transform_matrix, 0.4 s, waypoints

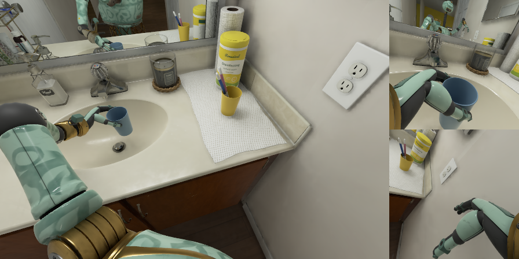R 346 -255 1111, 0 0 -100, 100 0 0, 81, tips 13 -10 103, 18 89 104, 3 90 105. L 367 490 843, 64 -57 -52, -67 -74 -1, 65, tips 12 0 105, 17 -78 106, 3 -77 105. Camera 122 38 1293, 56 30 -77, 47 -88 0
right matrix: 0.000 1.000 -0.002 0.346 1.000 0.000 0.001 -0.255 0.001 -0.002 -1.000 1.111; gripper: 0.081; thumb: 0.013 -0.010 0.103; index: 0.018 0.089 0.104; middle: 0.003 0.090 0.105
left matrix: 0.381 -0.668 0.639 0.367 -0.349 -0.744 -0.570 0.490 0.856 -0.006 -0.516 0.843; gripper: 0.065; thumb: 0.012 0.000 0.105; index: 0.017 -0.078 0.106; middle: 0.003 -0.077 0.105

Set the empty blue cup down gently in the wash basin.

right matrix: 0.000 1.000 -0.001 0.346 1.000 0.000 0.002 -0.256 0.002 -0.001 -1.000 1.111
left matrix: 0.382 -0.667 0.640 0.367 -0.352 -0.745 -0.567 0.490 0.855 -0.009 -0.519 0.797; gripper: 0.051; thumb: 0.013 -0.011 0.106; index: 0.018 -0.071 0.107; middle: 0.003 -0.073 0.105
